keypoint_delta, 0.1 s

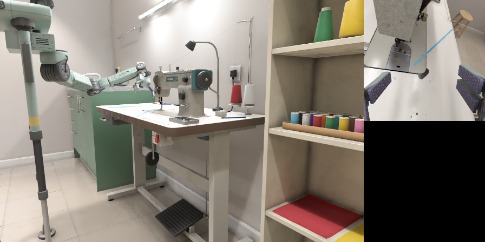R -239 55 1597, 18 66 -72, -78 -35 -52, 110. Base. Camera 923, 0 15 99, 100 1 0

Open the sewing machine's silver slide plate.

R509522481498500497496500501 B500500500
